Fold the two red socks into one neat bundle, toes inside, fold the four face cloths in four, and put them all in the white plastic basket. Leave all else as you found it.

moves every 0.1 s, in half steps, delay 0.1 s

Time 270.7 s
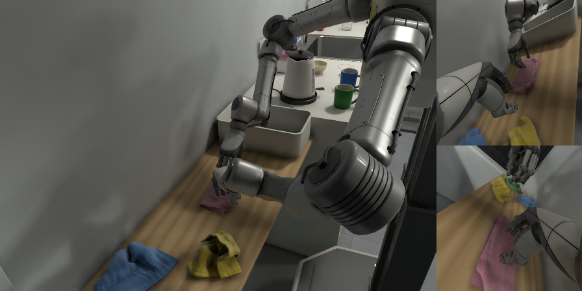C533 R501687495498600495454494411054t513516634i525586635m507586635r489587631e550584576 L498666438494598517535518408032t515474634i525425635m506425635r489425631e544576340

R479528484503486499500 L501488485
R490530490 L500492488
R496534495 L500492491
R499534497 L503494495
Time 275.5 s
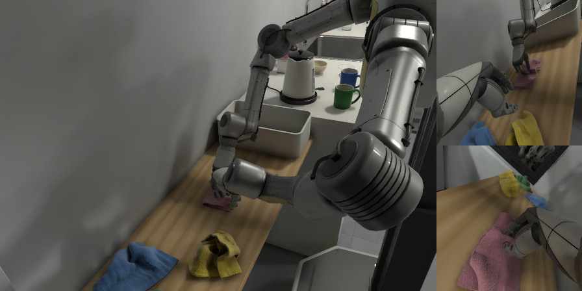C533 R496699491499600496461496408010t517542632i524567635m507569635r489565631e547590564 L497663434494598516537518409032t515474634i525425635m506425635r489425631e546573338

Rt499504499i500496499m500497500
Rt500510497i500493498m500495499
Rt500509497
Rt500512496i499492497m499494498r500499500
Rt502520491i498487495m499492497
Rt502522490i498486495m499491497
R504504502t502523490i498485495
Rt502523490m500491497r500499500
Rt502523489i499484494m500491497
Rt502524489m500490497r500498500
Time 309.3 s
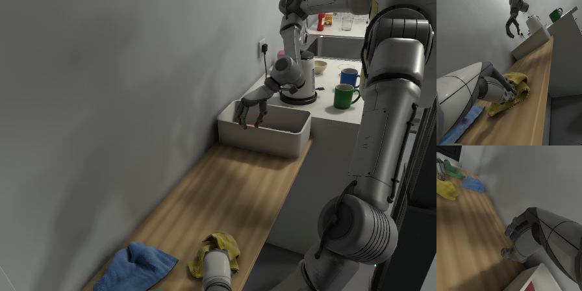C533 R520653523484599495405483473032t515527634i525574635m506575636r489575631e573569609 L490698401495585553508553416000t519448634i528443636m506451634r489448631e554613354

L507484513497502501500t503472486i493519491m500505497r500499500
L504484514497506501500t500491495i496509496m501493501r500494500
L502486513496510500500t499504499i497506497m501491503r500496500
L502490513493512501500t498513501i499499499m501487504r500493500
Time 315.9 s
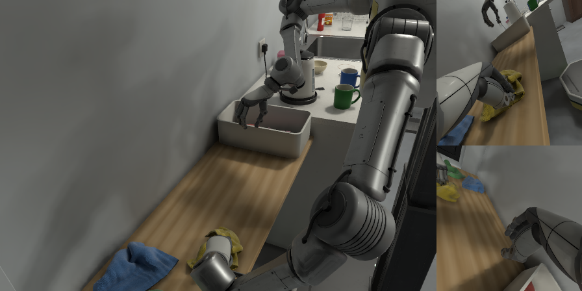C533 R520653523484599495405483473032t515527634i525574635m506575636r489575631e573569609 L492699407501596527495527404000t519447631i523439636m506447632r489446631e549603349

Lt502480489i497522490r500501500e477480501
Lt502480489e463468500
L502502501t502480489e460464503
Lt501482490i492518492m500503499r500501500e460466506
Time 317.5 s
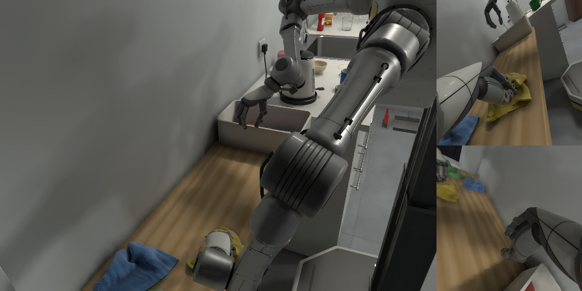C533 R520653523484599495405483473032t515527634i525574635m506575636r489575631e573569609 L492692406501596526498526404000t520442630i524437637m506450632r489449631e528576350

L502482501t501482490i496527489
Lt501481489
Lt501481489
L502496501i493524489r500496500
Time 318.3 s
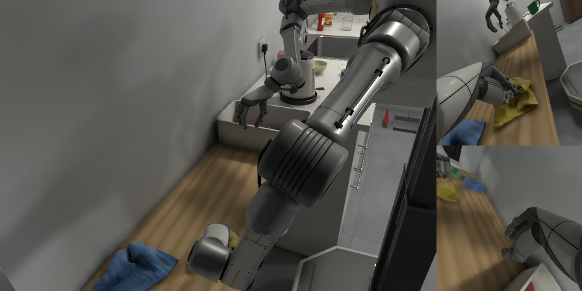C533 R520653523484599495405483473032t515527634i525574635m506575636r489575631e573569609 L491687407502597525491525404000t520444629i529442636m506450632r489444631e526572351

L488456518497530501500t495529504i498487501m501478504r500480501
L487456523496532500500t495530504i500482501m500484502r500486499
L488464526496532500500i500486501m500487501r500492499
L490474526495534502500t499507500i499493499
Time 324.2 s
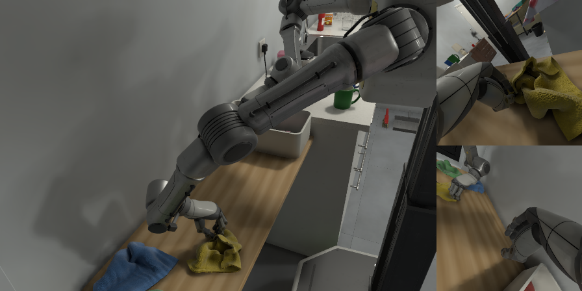C533 R521653523484599495405483473032t515527634i525574635m506575636r489575631e573569609 L484699433514599504405514473000t518454632i525437635m506439634r489440631e500589401

Lt502476488m500508497r500502500
Lt502475488i497519493
L503500499t502475488
Lt502475488r500501500
Lt503474487i496519492m500509496
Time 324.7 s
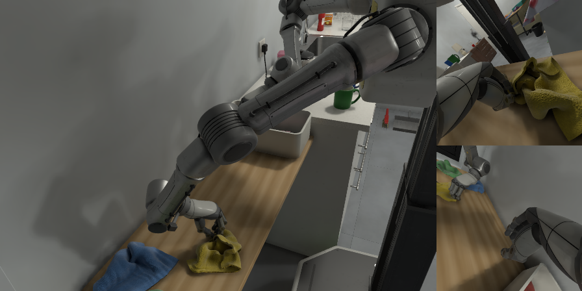C533 R520653523484599495405483473032t515527634i525574635m506575636r489575631e573569609 L484699433514599504405514473000t518453632i524438635m507439634r489443631e500589401

Lt503474487r500501500
L503502499t503474487r500501500
Lt503474487
Lt503474487
L503494499t503474487
L502486501t503474487
L502474501500498500500t503474487i498520492
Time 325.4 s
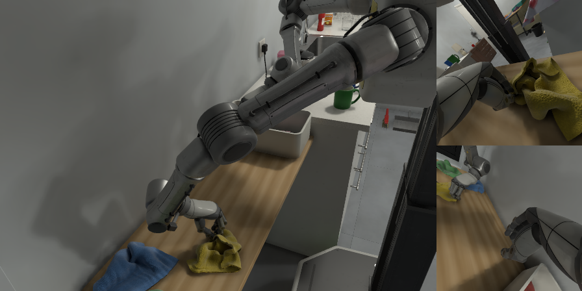C533 R520653523484599495405483473032t515527634i525574635m506575636r489575631e573569609 L484698433513599504405514473000t518453632i523438635m507439634r489444631e500588400

L502464501501496498500t503474487
L503456499501496498500t503474487
L504452502501494498500t503473487
L502450501501494498500t503473486
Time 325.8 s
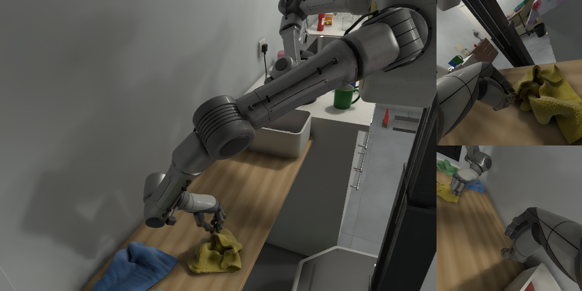C533 R520653523484599495405483473032t515527634i525574635m506575636r489575631e573569609 L484690433514599505406515471000t518454632i523438636m507440634r489444631e498581396

L502452501501492498500t503473486m499509496
L502452501500490500500t503473486r500501500
L504452502500490500500t503473486
L504452502501488498500t503473486
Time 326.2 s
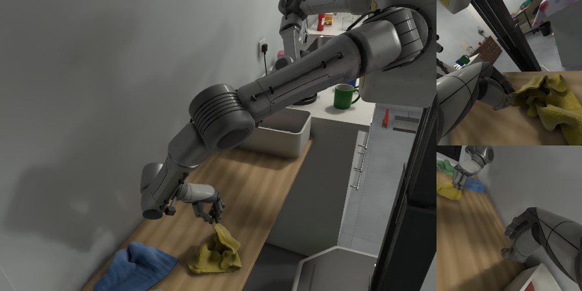C533 R520653523484599495405483473032t515527634i525574635m506575636r489575631e573569609 L484680433514599506408515465000t518454632i524438636m506440634r489444631e498573390

L504452505501484498500t503473486i498520491
L505452507501482498500t503473486
L505450507501480498500t503473486
L505450507501478498500t503473486
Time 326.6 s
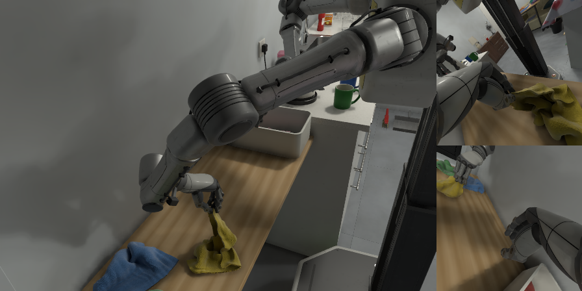C533 R520653523484599495405483473032t515527634i525574635m506575636r489575631e573569609 L484670435514599508413516453000t518454632i524438636m506440634r489445631e499565383

L505452507501476498500t503473486e510466474
L506452510501476498500t503473486e508468477
L508452511500476500500t503473486
L508452511500474500500t503473486
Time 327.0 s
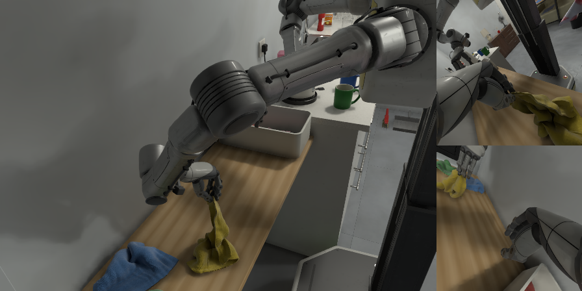C533 R520653523484599495405483473032t515527634i525574635m506575636r489575631e573569609 L485661436513599510422516439000t518454632i524438636m506440634r489445631e502557377

L508452511503474499500t503473486
L508454511503474499500t503473486
L508456514501474498500t503473486
L508458514500476500500t503473486
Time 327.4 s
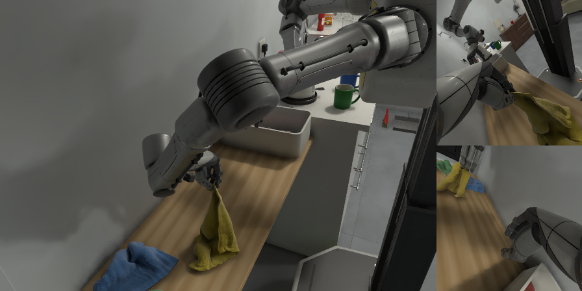C533 R520653523484599495405483473032t515527634i525574635m506575636r489575631e573569609 L486652439511599513435517426000t518453632i525438636m506440634r489445631e507551370

L507458516500476500500t503473486
L506456517500476500500t503473486
L509456521501474498500t503473486
L510454524503474499500t503473486
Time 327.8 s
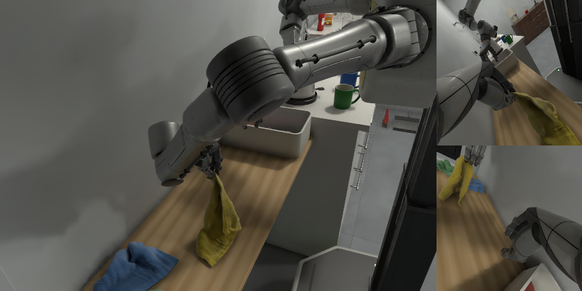C533 R520653523484599495405483473032t515527634i525574635m506575636r489575631e573569609 L487643442509599514450517415000t518453632i525438636m506440634r489445631e511545364

L511454526502474501500t503473486
L510456528500472500500t503473486
L511458529500472500500t503473486
L512458532502472501500t503473486
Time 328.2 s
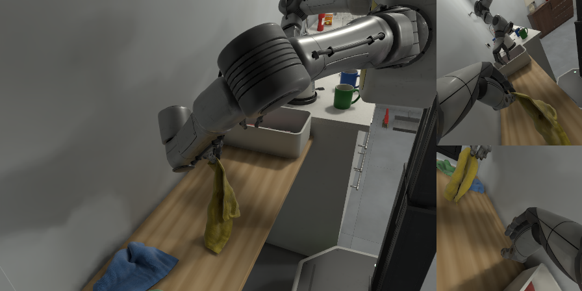C533 R520653523484599495405483473032t515527634i525574635m506575636r489575631e573569609 L488634448506599516467517407000t518453632i525438636m506440634r489445631e515540360

L513462535502472501500t503473486
L510466535500474500500t503473486
L512470536500476500500t503473486
L512474536500476500500t503473486
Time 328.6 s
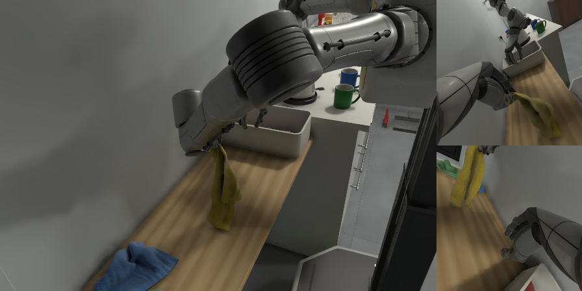C533 R520653523484599495405483473032t515527634i525574635m506575636r489575631e573569609 L490627455503599517486517402000t518453632i525438636m506440634r489445631e517536359

L512478536502476501500t503473486
L512482536502478501500t503473486
L514486537500478500500t503473486
L515488540500480500500t503473486
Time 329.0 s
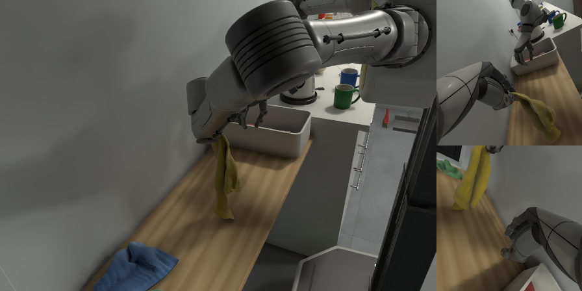C533 R520653523484599495405483473032t515527634i525574635m506575636r489575631e573569609 L492624463500599517502517401000t518453632i525438636m506440634r489445631e516533361

L515488543500482500500t503473486
L514490544500482500500t503474486
L513490546501482503500t503474486
L515490547501482503500t503474486
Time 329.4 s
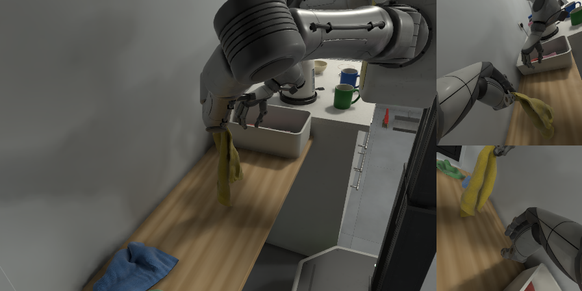C533 R520653523484599495405483473032t515527634i525574635m506575636r489575631e573569609 L494622472497599517515517403000t518453632i525438636m506440634r489445631e512530367

L517492548500482500500t503474486
L517494544500484500500t503474487
L515496540500486500500t503474487
L512496532500490500500t503474486
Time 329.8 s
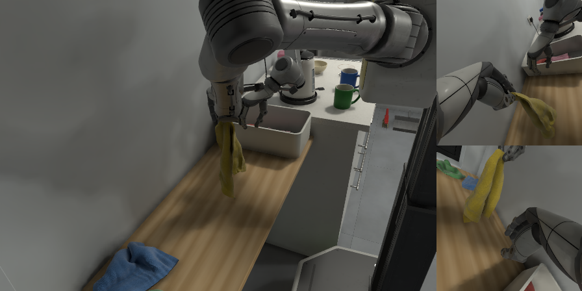C533 R520653523484599495405483473032t515527634i525574635m506575636r489575631e573569609 L496621480496599517526517405000t518453632i525438636m506440634r489445631e507527374

L510496524499494502500t503474486
Lt503474486
L504498505502498501500t503474486
Lt503474486
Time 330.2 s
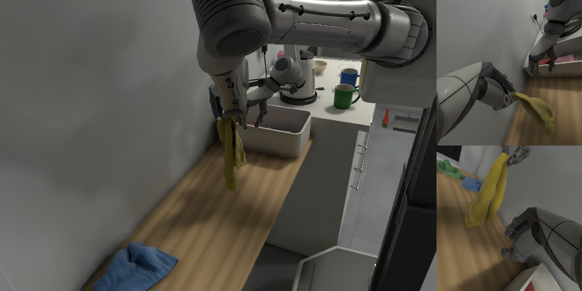C533 R520653523484599495405483473032t515527634i525574635m506575636r489575631e573569609 L498621484495599516529517406000t518453632i525438636m506440634r489445631e504526380

Lt503474486
Lt503474487
Lt503474487
L503498499t503474486
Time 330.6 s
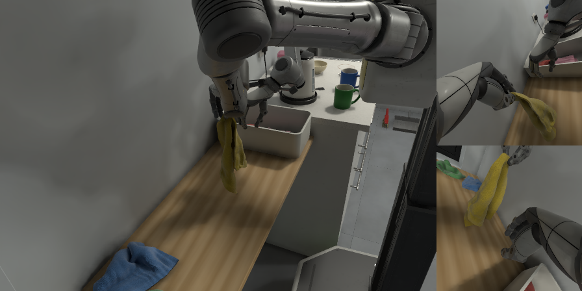C533 R520653523484599495405483473032t515527634i525574635m506575636r489575631e573569609 L498621484495598517530518406000t518453632i525438636m506440634r489445631e504527380

Lt503474486
Lt503474486
Lt503474486
Lt503474486
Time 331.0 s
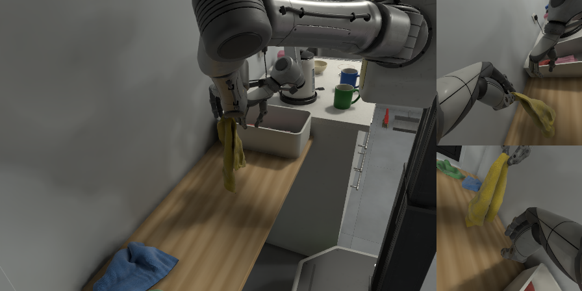C533 R520653523484599495405483473032t515527634i525574635m506575636r489575631e573569609 L498621484495598517530518406000t518453632i525438636m506440634r489445631e504527379

Lt503474486
Lt503474486
Lt503474486
Lt503474486
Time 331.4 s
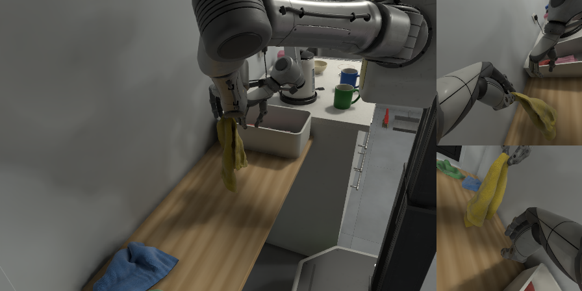C533 R520653523484599495405483473032t515527634i525574635m506575636r489575631e573569609 L498621484495598517530518406000t518453632i525438636m506440634r489445631e504527379

Lt503474486
Lt503474486
Lt503474486
Lt503474486
